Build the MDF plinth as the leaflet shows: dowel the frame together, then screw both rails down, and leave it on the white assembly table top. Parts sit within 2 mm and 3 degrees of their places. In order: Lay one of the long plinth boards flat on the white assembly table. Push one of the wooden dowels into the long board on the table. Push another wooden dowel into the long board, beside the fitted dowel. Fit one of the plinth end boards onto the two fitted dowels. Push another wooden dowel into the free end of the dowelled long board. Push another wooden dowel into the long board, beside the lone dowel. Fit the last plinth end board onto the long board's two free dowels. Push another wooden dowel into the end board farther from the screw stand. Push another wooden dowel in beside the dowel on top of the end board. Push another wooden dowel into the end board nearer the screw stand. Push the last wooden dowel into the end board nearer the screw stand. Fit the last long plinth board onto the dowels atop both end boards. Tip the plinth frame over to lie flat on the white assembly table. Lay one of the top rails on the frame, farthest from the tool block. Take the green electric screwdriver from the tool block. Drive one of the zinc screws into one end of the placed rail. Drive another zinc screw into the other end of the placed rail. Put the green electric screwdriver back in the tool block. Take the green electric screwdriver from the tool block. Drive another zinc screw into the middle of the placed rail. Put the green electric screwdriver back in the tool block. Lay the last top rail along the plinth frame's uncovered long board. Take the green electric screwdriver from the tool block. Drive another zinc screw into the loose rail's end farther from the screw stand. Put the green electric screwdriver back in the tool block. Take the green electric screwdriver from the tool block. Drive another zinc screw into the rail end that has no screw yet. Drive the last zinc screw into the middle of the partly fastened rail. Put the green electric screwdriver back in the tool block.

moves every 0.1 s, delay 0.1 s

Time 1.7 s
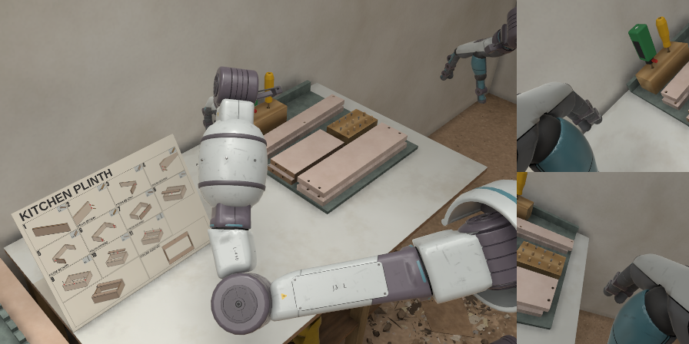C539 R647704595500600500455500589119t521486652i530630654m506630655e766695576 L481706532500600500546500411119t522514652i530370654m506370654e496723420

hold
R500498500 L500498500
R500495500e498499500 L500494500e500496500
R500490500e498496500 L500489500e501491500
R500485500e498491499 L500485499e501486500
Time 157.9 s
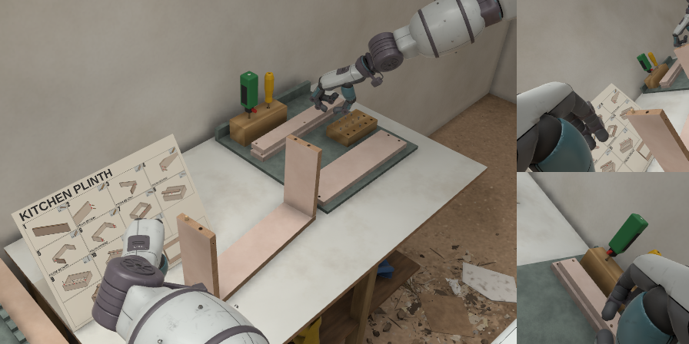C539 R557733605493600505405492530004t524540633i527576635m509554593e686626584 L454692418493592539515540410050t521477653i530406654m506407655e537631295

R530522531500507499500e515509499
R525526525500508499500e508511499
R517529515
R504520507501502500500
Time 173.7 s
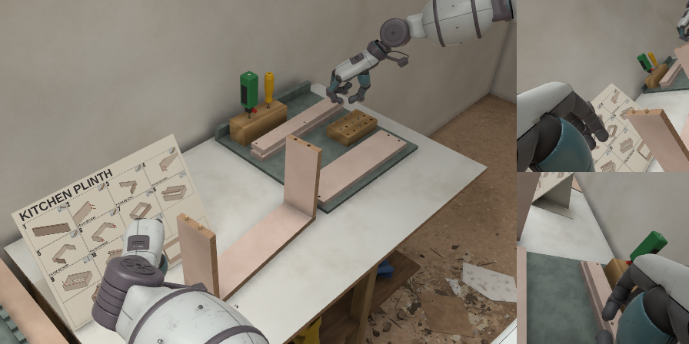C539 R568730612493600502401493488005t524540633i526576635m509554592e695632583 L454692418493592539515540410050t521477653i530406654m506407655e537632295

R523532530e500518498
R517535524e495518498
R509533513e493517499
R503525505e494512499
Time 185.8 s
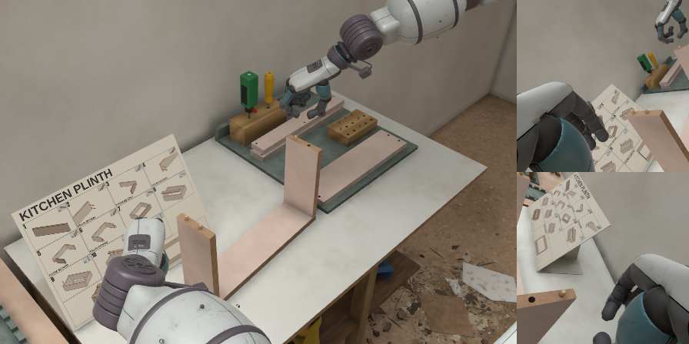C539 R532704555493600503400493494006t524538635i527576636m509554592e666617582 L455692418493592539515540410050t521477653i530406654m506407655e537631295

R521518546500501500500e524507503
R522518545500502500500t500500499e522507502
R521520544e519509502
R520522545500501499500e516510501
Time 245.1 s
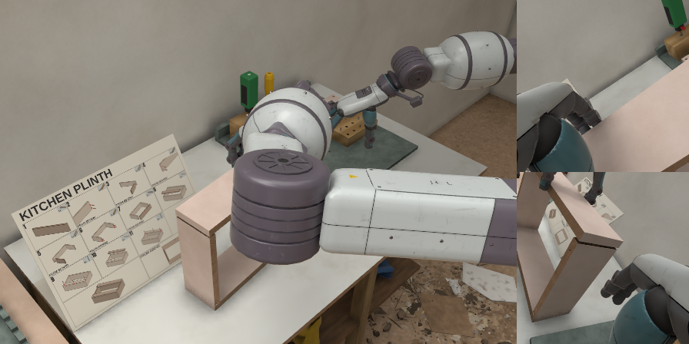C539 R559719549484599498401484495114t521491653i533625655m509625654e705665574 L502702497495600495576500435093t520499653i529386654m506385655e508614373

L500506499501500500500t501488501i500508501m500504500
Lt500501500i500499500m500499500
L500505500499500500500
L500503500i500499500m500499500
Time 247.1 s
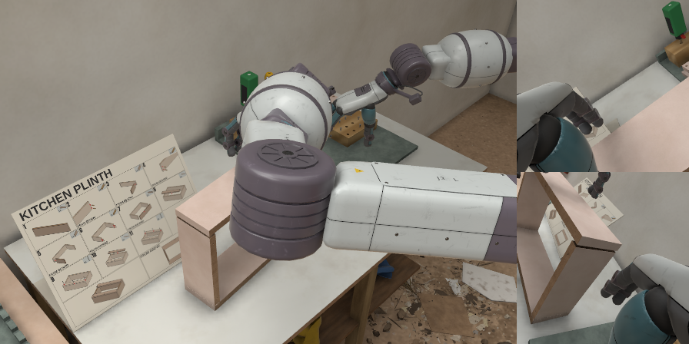C539 R558716548485599499401485493111t521493653i533624655m509624654e704665574 L500692495495600495573500432111t521508653i530377654m505376655e508609370

R480461485501495497500t500510500i501490499m500489500 L478484472501516499500t500490500i500510500m500510500e507492459
R477457485501495496500t500511500i501490500m500489500 L476483471501517499500t500490500i500510500m500511500
R476458484501495496500t500511500i500490500m500489500 L477484471501517498500t500490500i500511500m500511500
R473465481500495495500t500511500i500490500m500489500 L477489471501518498500t500490500i500511500m500511500
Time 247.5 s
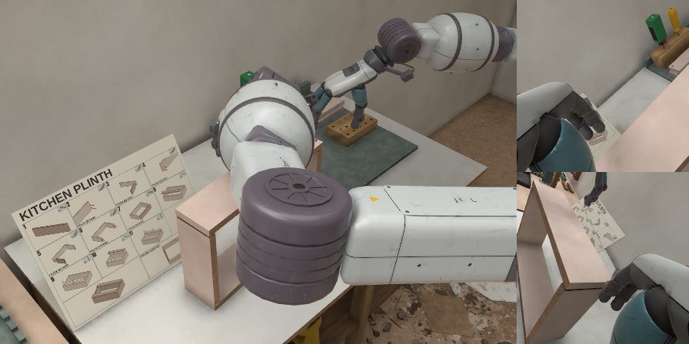C539 R549698542489599499402489486086t521505653i534612654m509611654e692665576 L490684484495600497555500417087t521496654i530390654m506388655e511606353

R467470478500496496500t500505500i500495500m500495500 L476490473501518498500t500490500i500505500m500505500
R462479474501496496500t500504500i500495500m500495500e442500495 L476497474501517498500i500504500m500505500e506505477
R460489472501497496500t500499500i500499500m500499500e442501492 L477505476501517498500t500498500m500503500
R462501473501497496500t500508500i500495500m500495500e448504488 L479510479500518498500t500498500
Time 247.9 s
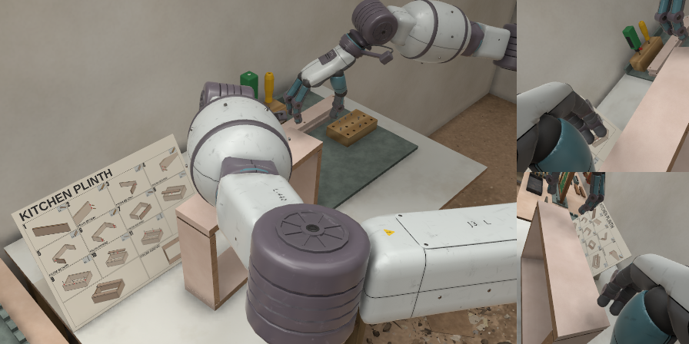C539 R535688532496600499402496480070t521513653i534604655m509603654e669665575 L481682472497600499531500405068t521486654i530398654m506397655e514608340

R467509477501496497500t500501500i500499500m500499500e457505487 L481513483500518498500t500496499i500505500m500502499
R480514486t500503500i500498500m500498500 L486515488501517499500t500501499i500501500
R494517495t500499500i500499500m500501500 L492517492501515499500t500499500i500501500m500501500
R501510500 L497515496500510499500t500501500i500498500
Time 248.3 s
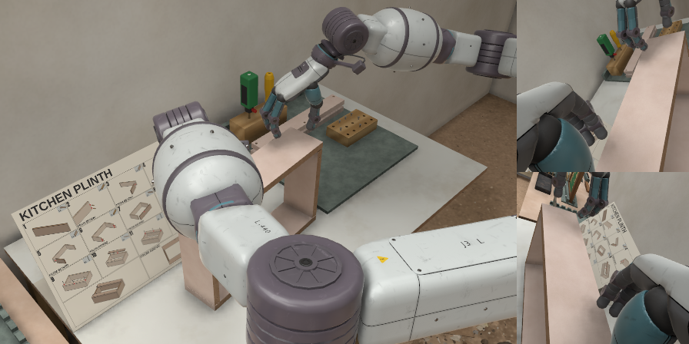C539 R523692524500600500403500476065t521516653i534602655m509600654e651667571 L473688466500600501505501400064t521485653i529401654m506400654e514615336

L500513499499505500500
R501500500500500500500 L500509500
Lm500499500
L499501500500500500500
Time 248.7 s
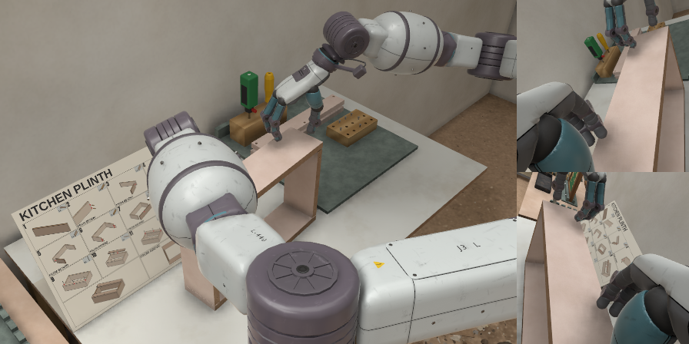C539 R523693524500600500403500476065t521515653i534601655m509601654e651668571 L473693465500600500498500400065t521485653i529400654m506400655e513620338

L500500500
R500501501 L501501500
R501506501500499499500 L500506499501501500500
R501511500500498499500 L499511498502501499500
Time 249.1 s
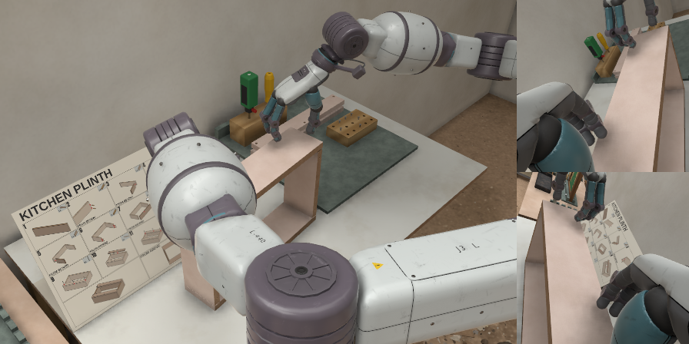C539 R523694525500600500403500476065t521515653i534601655m509601654e651668571 L473693465500600500498500400065t521485653i529400654m506399655e513620338

R500513499 L499513499e500504500
R500511500500501501500 L499511500500500500500
R500510500 L500511500
R501514501 L501515500
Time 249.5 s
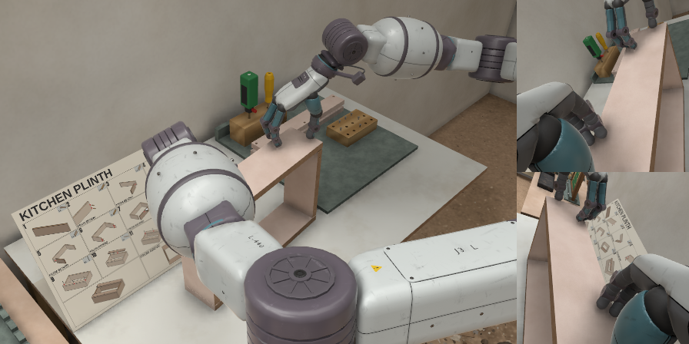C539 R523697524499600500403499475065t521516653i534600655m509601654e652670570 L472696465500600502497502400065t522485653i529400654m506399654e513622338

R499517501 L500517500500500500500
R498519501t501498500m500499500 L499520500m500501500
R499521501 L499522500t501500501
R499524501 L499525500i501499500
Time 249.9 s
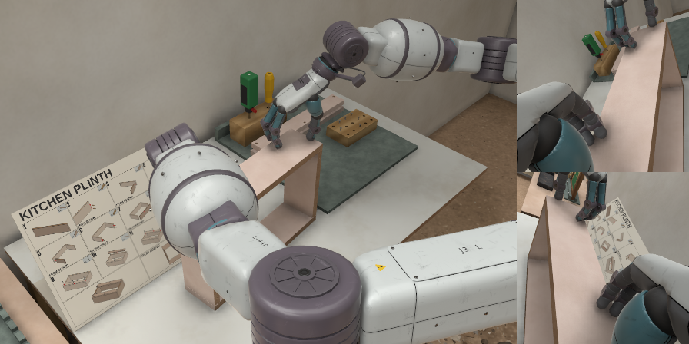C539 R524699524499600500403499475064t520516653i534601654m509601654e652670569 L473698465500600501498501400065t520485653i529400654m505399654e513622339

Rt502497501 Lm501500500
R498525502m501499501 Li501499501m501500501
Rt503496502 Lt502499501
Rm501498501 Lt503499501i502498501
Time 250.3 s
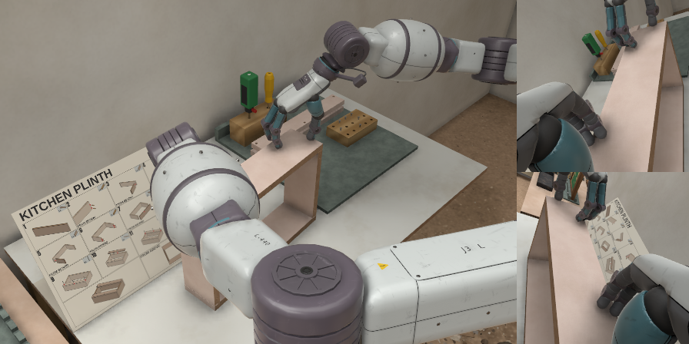C539 R524699524499600500403499476064t520517652i533601654m509602654e652670569 L473698465500600501498501400065t520485653i529400654m506400654e513622340

R498523502t502499502i501498501 L498524499t502498501i501501501m500501501
R498514502t502503500i500495500m500495500 L499516500t502495500i501505500m500505500
R498503502t501507500i500491500m500492500 L500505501t502492500i501509500m500509500
R500489501501499501500t501509500i500488500m500488500 L500492501500500500500t502488500i501510500m500511500e502492495
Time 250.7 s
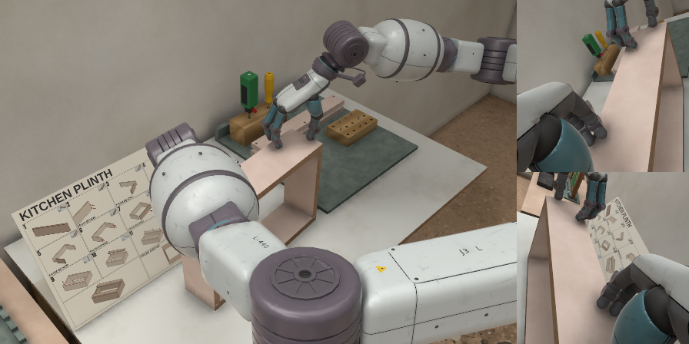C539 R524698524500600500403500476063t520517653i533601655m509601654e652671570 L473697465500600501498501400064t520485653i529401655m506400654e513623339

R504475497503497502500t502508500i500496500m500498500 L502478499500501501500t502483499i500510499m500504499e503485494
R518469486507494505500t502524495i499489498m500490497 L508465488503505506500t503469493i499520496m500508497e510484479
R534479473511491506500t504539488i498482496m499483494 L517466474505509510500t504460487i499526493m500513496
R541495467513489506500t500497500i500497500m500497500 L522481463505511511500t499507501i500497501m500499501
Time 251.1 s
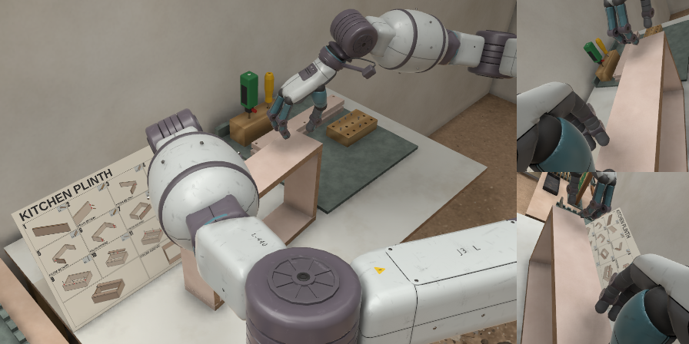C539 R528689521495600507405497469034t522535651i533589654m509590653e653667572 L474687462494600504493503400025t523460650i529418652m506411653e514619334

R525504479508493503500t499484504m500504503 L515496474503507506500t498519505i501489503m500498502
R506507494502497500500 L503505492t497526507i501483504m500494503
Lt499511502
hold
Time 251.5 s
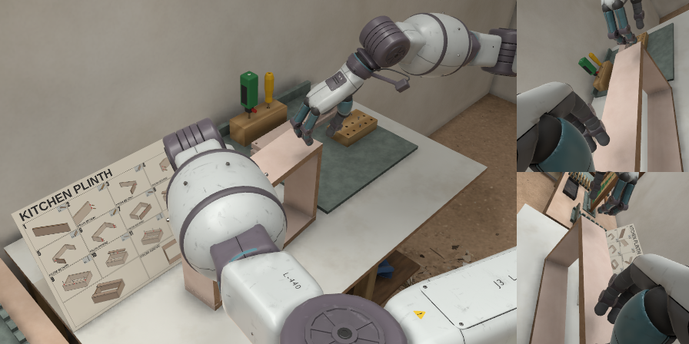C539 R537688513489598517408496461041t522528653i533589654m509589654e659666573 L479683453486599509485507401039t521471653i530412654m506411654e520619320

hold
hold
L502502497500500500500
hold
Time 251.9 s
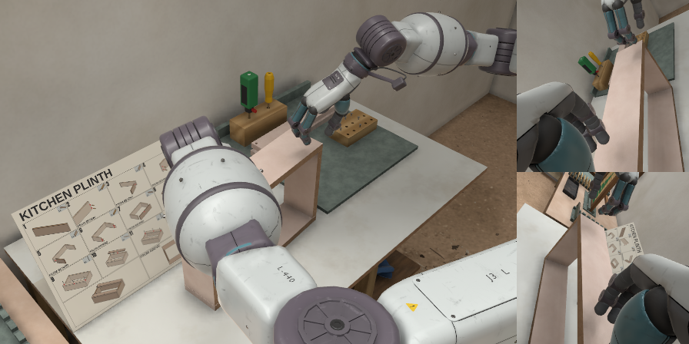C539 R537688514489598517408497461042t522527653i533589654m509589655e659666573 L479683454487599508485506401042t521474653i530411654m506411655e520619321

hold
R499504501 L499504502
hold
R501499499 L501499499
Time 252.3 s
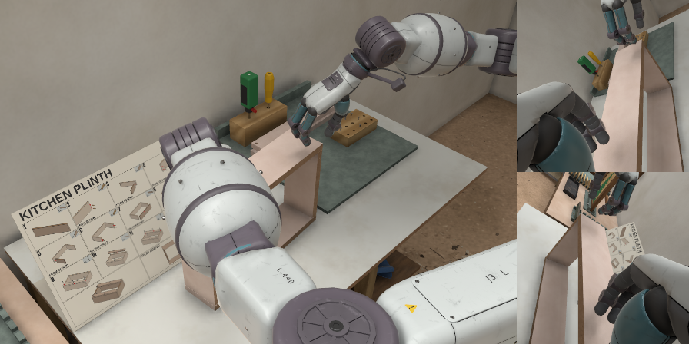C539 R536689514490598516408497461042t522527653i533589654m509589655e659666573 L478684454487599508484506401042t521474653i530411654m506411655e520619321

hold
R500501500
hold
L499503501
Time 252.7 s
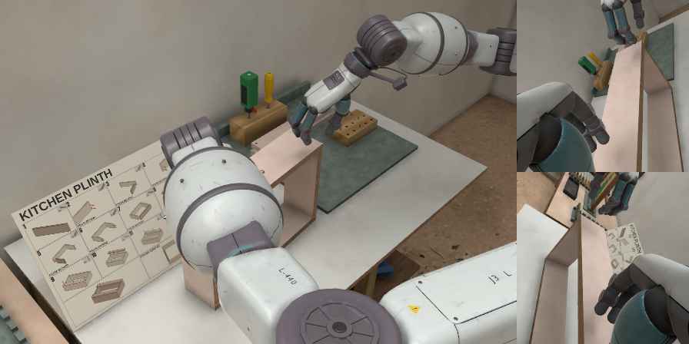C539 R536688514490598516408497461042t522527653i533589654m509589655e659666573 L479683453487599508485506401042t521474653i530411654m506411655e520619321

R500502500
R505504496502498501500 L504505494501502502500
R511507490505495503500 L510510485502505505500
R516511485508492505500 L517518475503508508500
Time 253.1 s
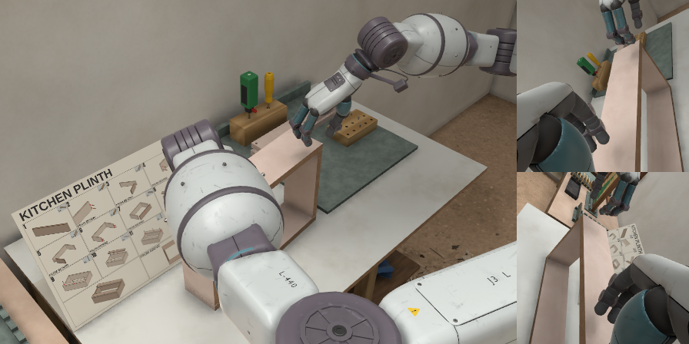C539 R537689513488598518409497459042t522527653i533589654m509589655e659666573 L479685452485598509482507402042t521474653i530411654m506411655e520619320

R518515484510489507500 L522524468503510509500
R520525487510488507500 L521531468504512510500
R520533492511488507500 L517537474504513510500e519512473
R514540501511487507500 L510541486503513511500
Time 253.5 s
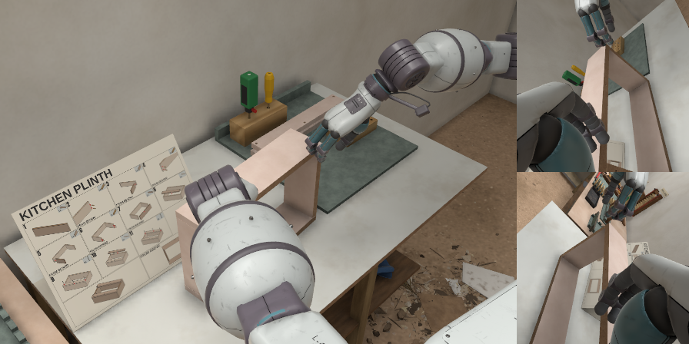C539 R545697507475592530417495444042t522527653i533589654m509589655e667669573 L487695439472594519466508406042t521474653i530411654m506411655e529625306

R507543511511487507500 L502542498503512511500
R501542519510488507500 L496539508504511512500
R495539523509489507500 L491534513504511512500
R494531521508491506500 L489527513504510512500
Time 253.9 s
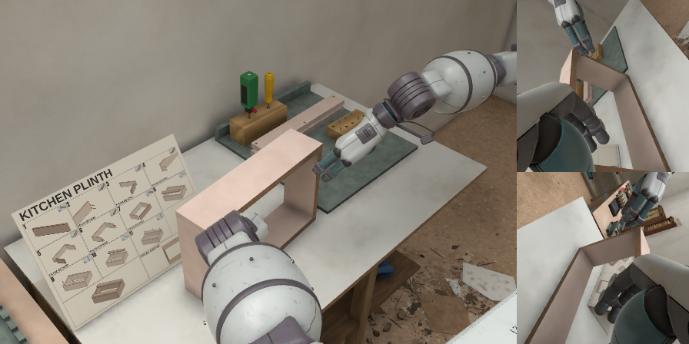C539 R547714513459583538430498429042t522527653i533589654m509589655e680673573 L487712440460587530448506415042t521474653i530411654m506411655e531631303

R495521515506493504500 L491521512503509512500e494511511
R498511507503496502500 L494515508503508509500e496508508
R499504503 L496509505502506506500
L498507502501503503500
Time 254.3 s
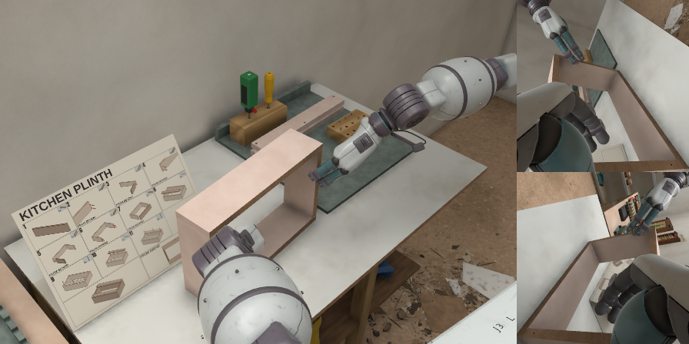C539 R545721518451577540436500423042t522527653i533589654m509589655e685673573 L483719445452578540437501422043t521474653i530411654m506411655e528636307

hold
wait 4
R500500499
L500501500
hold
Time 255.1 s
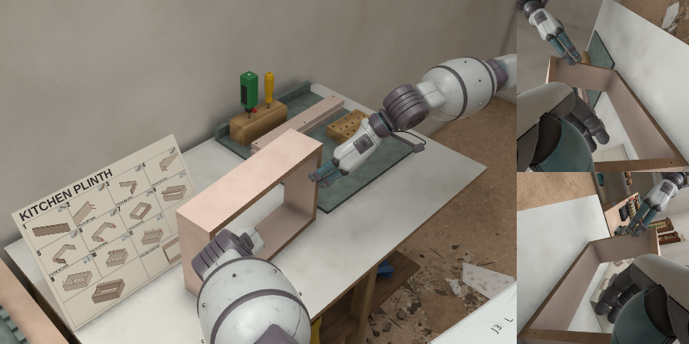C539 R545721518451578540436500423042t522527653i533589654m509589655e685673573 L483720445452577541436501423043t521474653i530411654m506411655e528638308

hold
R494507504500500499500t500503500m500499500 L496507505499500501500t500499500m500501500
R489514508499499499500t500506500i500497500m500496500 L491514509t500496500i500504500m500505500
R487518510i500496500m500495500 L488519511t500495500m500505500
R488518510500500500500m500495500 L488519511i500504500
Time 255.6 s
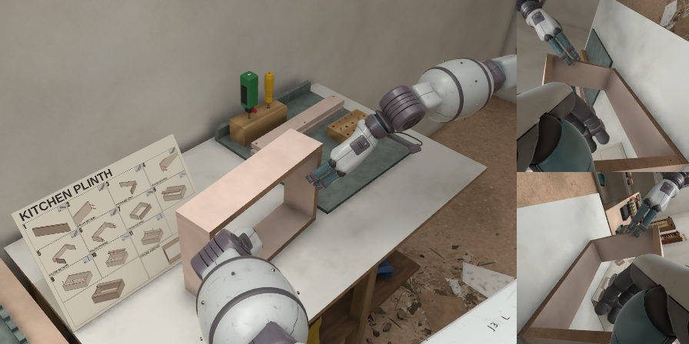C539 R542724520452578539436500423039t522529653i533589654m509588655e683673572 L481723447451577540436499423041t521473653i530411654m506412655e527639311

R489518509501501501500i500496500 L489518509i500501500
R490517508t500505499i500499500m500498499e494504498 L491517507t501489498i500507499m500504499
R492514507t499500500m500499500e494502499 L491513506t500499500i500502500m500501500
R493511506500500500500i500499500 L493511506t501495499i500504499m500503499
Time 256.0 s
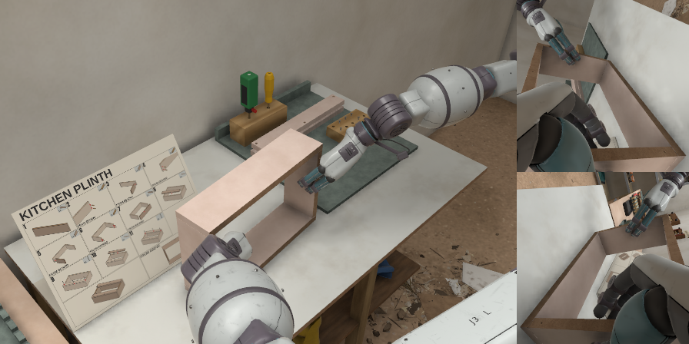C539 R537732524452578540436500423030t522533653i533584654m509583654e680676571 L476731452451577540436499423031t521467653i530416654m506417654e524645317

R496508503t500498500 L496507503t500504501i500498500m500499500
Rt500499500 Li500499501
L500500500i500498501
hold
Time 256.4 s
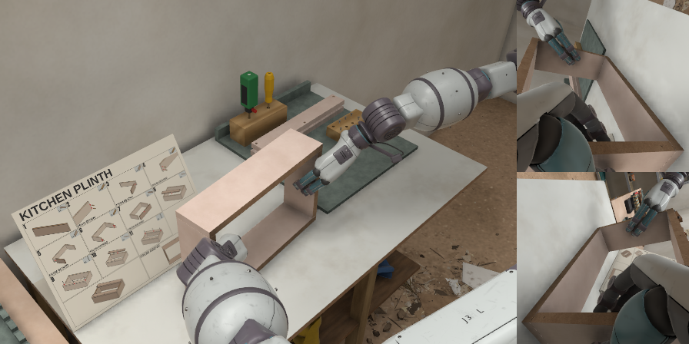C539 R535735526452578540436500423030t521533653i533583654m509583655e679677571 L474734453451577540436499423028t522466653i530417654m506418654e523647319

hold
L500500500
Rt500503500i500498500m500496500 Lt500497500i500504500m500503500
Rt500505500i500496500m500495500 Lt500495500i500505500m500504500
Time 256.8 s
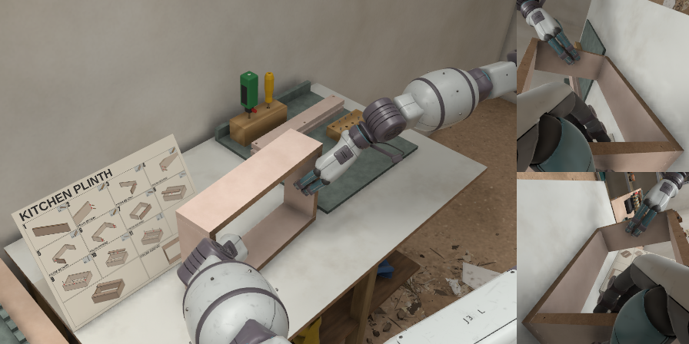C539 R535735526452578540436500423030t521533653i533583654m509583655e679677571 L474734453451577540436499423030t522467653i530417655m506417654e523647319

Rm500495500 Li500505500m500504500
Rt500504500i500496500m500495500 Lt500496500i500506500m500504500
Rt500504500i500496500m500495500 Lt500497500i500505500m500504500
Rt500504500i500496500m500495500 Lt500496500i500506500m500504500
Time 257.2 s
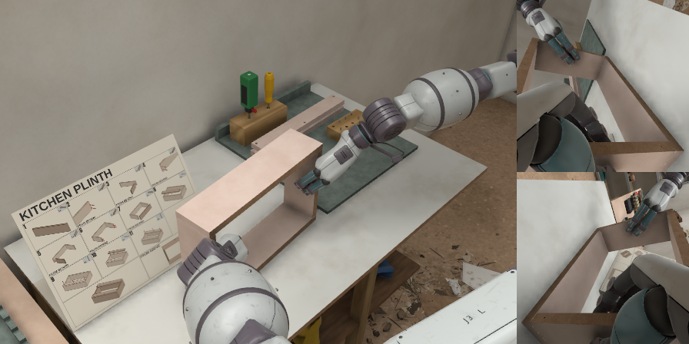C539 R535735526452578540436500423020t521538653i533579654m509577655e679677571 L474734453451577540436499423020t522462653i530422655m506422654e523647319

Rt500501500i500496500m500499500 Lt500502500i500506500m500504500
Rt500499499i500496500 Li500501499m500504500
Ri500496500 Li500500499m500505500
Rt501511497i500496498m500493497 Lt500494499i500506499m500501500
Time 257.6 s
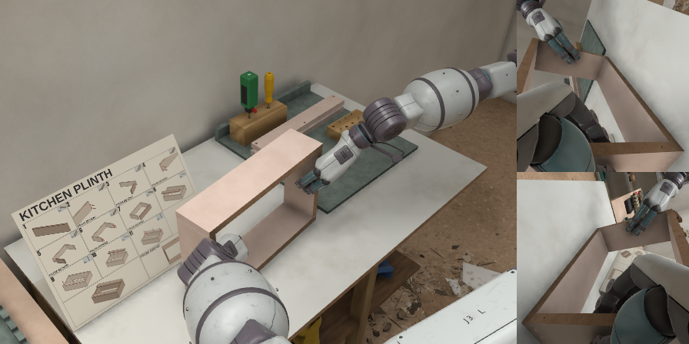C539 R535735525452578540436500423016t521539653i533575655m509575655e679677571 L474734453451577540436499423017t522463653i530427655m506426654e523647319

Rt502522494i499492497m499489496 Lt501482496i499513497m500504498
Rt503530490i498487495m499485493 Lt502473491i499520493m501507496
Lt503471489i499521491m501509495
R500500500 Lt503471490i499522491m501510496
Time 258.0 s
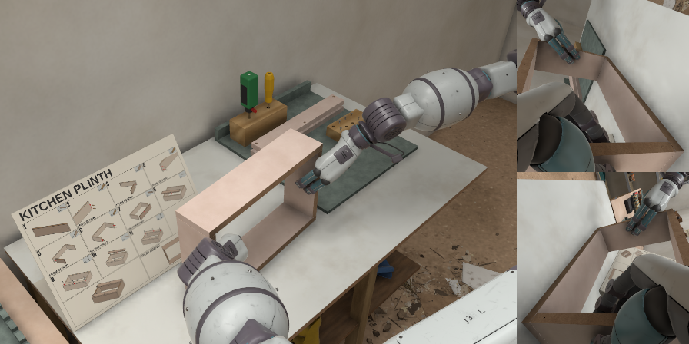C539 R535735526452578540436500423012t522542653i534574654m509574655e679677571 L474734453451577540436499423012t521460653i529428655m506427654e523647319

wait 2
Lm500509496
R500499500 L499498500
R500497500 L498496500501500500500
R500493500 L498493501e499495499
R501490500 L499489500
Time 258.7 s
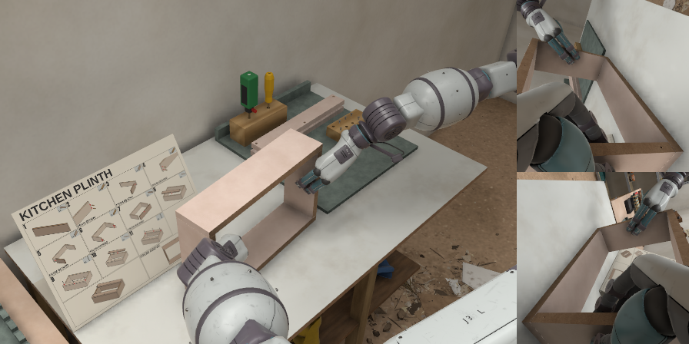C539 R535735526452578540436500423012t522542653i534574654m509574655e679676571 L474734453452577541436500424012t521460653i527428655m506427654e523647319

R502489500499500499500 L501487499499500499500
R502490500497500497500 L503490498497499496500
R503491499496500495500 L503492498496499495500
R505491497496500494500 L504491497496500495500
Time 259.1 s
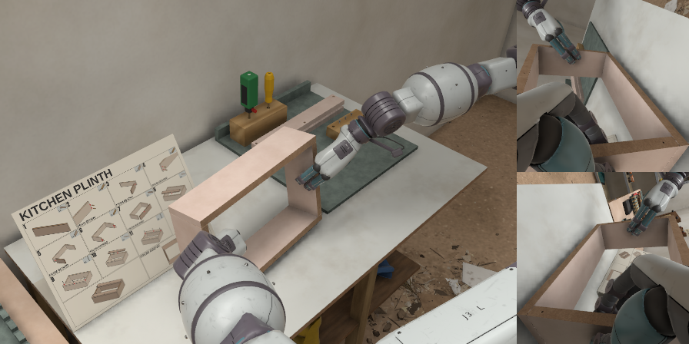C539 R535732526454580538436499423012t522542653i534574654m509574655e678674572 L474731453454580539436500423012t521460653i527428655m506427655e522644319

R507491495495500494500 L507492494495500494500
R510492492494500493500 L510492491494500493500
R514492490494500492500 L513493489493500492500
R516492488494500491500 L515491488493499491500
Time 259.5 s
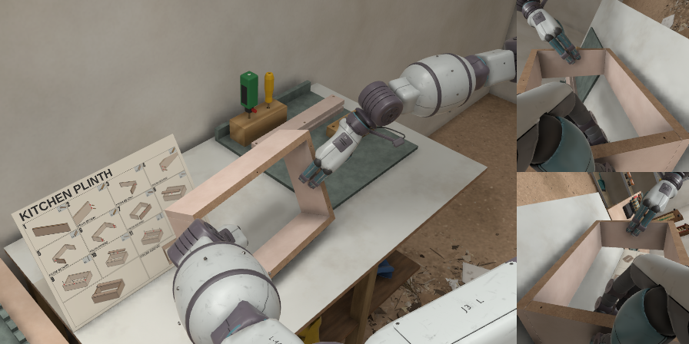C539 R538729523462587531436499423012t522542653i534574654m509574655e677670574 L477728451462587532435500424012t521460653i527428655m506427655e521640320

R518493487493500490500 L517492486493499491500e500488499
R520494485492500490500 L519493485492500490500e500488499
R521494485492500490500 L520494484491500490500e499491499
R521497485491500488500 L521497484491500489500e499494500
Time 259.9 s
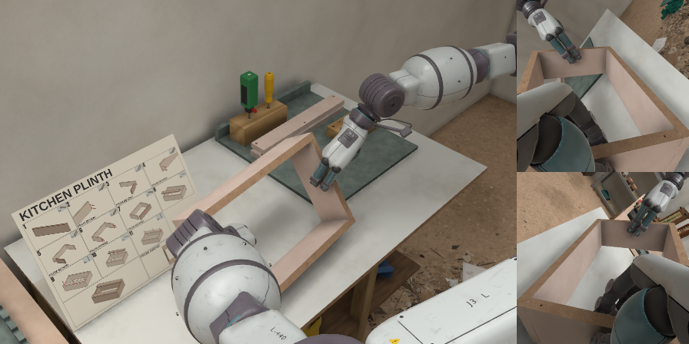C539 R546727517474594521437500423012t522542653i534574654m509574655e676667575 L484726445474594522436501423012t521460653i527428655m506427655e521636320

R518497486491500488500 L518497485491500489500e498495503
R515496488491500489500 L514496488491499489500e496495507
R513503491491500488500 L513504490490499488500e494500512
R509507495491500488500 L509508493490500488500e492503516
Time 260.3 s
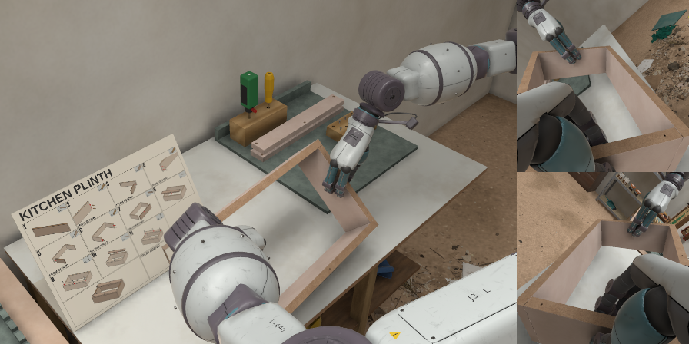C539 R554726510491599507437499423012t522542653i534575654m509574655e676666576 L492725438490599509436501423012t521460653i527428655m506427655e520634321

R503507499492500489500 L502507498491500490500e491503520
R499511502493500490500 L498510502492500491500t502471489i502523491e490505524
R493509507494500493500 L493509506494500493500e490506525
R489508510496500494500 L490508509495500495500e490506527
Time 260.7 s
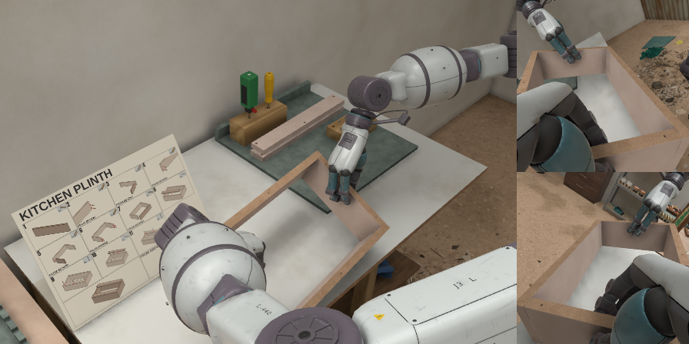C539 R556731509507600494437500423012t522542653i534575654m509574655e672668574 L495730437506600495436501423012t521460653i528428655m506427655e517636329

R487508511497500495500 L488508510496500496500e491506527
R486507512498500497500 L486507511497500497500i498521491m500508496e492506526
R488508512499501498500 L487508511498500498500e493507524
R489509510 L488509509e495507520
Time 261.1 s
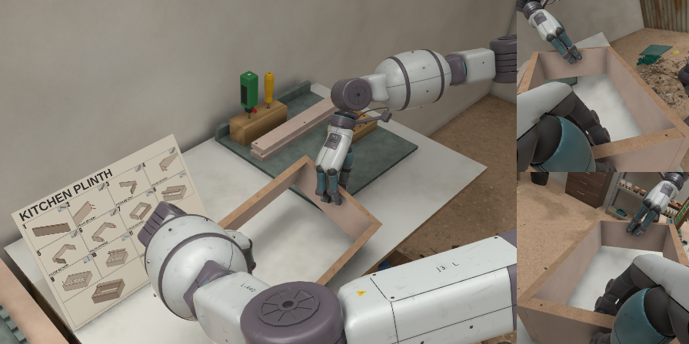C539 R551735513514598488437499423012t522542653i534574654m509574655e665671572 L490734441514598490436501423012t523460653i531429655m506428654e513639341

R489508509 L489507509e497506517
R490508509t501527490m499485493 L491508508e497506516
R492509508 L492509507e497506514
R493509507 L492509506e498507513
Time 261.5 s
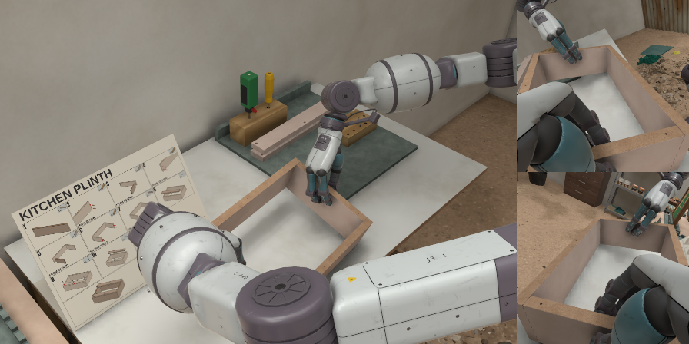C539 R546740517515598487436499423012t522542653i534574654m509574655e661673571 L485739445515598489436501423012t523460653i531429655m505428654e512642349

R493508506 L493508505e499506511
R494506505 L494507505e499505510
R496506504 L495506504e499504509
R496505504 L496505503e498504508
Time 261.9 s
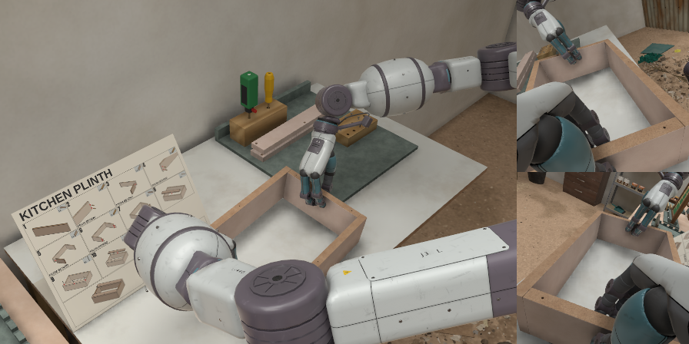C539 R543744520515598487436500423012t521542653i534574654m509574655e658675569 L481743448515598489436501423012t522460653i531429655m505428654e511646355

R497504503 L496504502e499503506
R498504503 L497504502e499503505
R499501502 L498502501e500501503
R500499501 Le500500501
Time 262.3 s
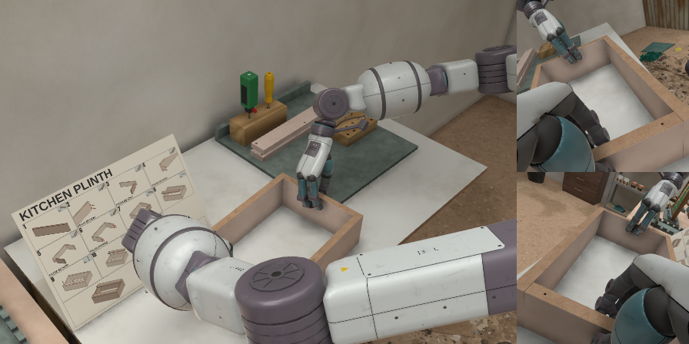C539 R542748522515598487436499423012t521542653i534574654m509575655e656676568 L480747450515598489436501423012t522460653i531429655m505428654e511648358

R500499500
hold
hold
R500501500t501514496i499494498m499492497 L500501499t500485495i499511496m500504498
R500500500t500499500i500499500m500499500 Lt500501500i500501500m500501500
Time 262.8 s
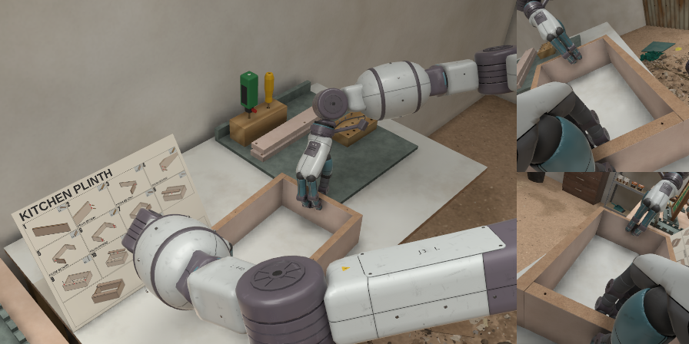C539 R541748522515598487436500423012t521542653i534574654m510574655e656676568 L480747450515598489436501423012t522460653i531429655m505427654e511648358

R500499500i500501500m500501500 L500500500i500499500m500499500
R500499501 L500499500
R500498501t500500499i500501500m500501500 Lt500500499i500499500m500499500
Rt500499500i500501500m500501500 L499498500t500501500m500499500
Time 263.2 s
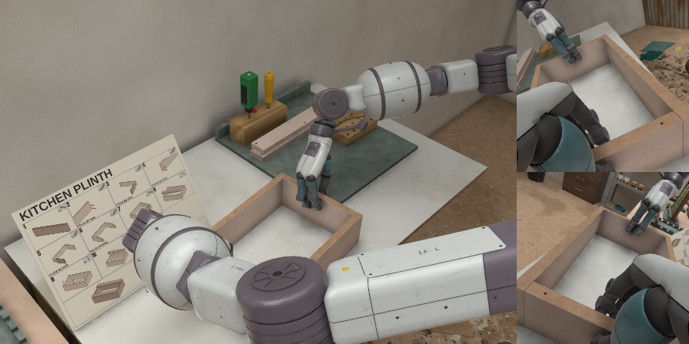C539 R541748522515598487436500423016t521540653i534576655m510576655e656676568 L480747450515598489436501423016t521463654i531426655m505426655e511648358

R500497500t500495500i500505500m500505499 L499497500t500504500i500495500m500495500
R500496500t500492500i499509499m500509498 L500495500t500507500i499489499m500490500
R500488500t500490500i499512500m500511499 L500488500t500509500i499486499m501488500
R500477499t500489500i500511500m500511500 L499478500t500510500i499488499m501489500
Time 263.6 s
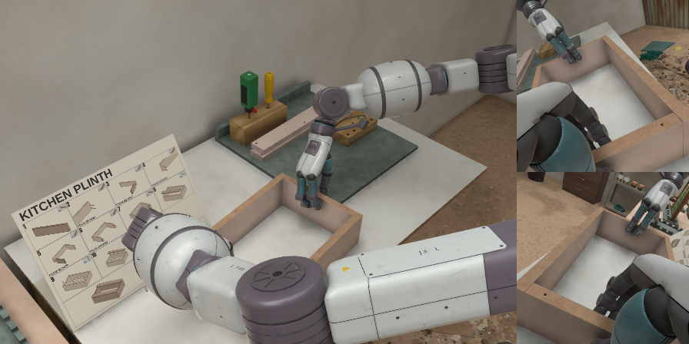C539 R542746522515598488436500423028t521534653i534583654m510583654e656676568 L480745450514598489436501423028t521467653i531419655m505419655e511647358

R499463500t501489500i500511500m499510500e500484508 L496465497t500510500i500490500m500490500e498480490
R500454501499501500500t501488500i500510500m499510500e501480510 L492457493501499500500t500506500i500494500m500493500e498476487
R499454508500507499500t500488500i500511500m500510500e507479511 L485455487e500478485
R498461517501514499500t500491500m500508500e512480511 L478457481501499501500e501481485
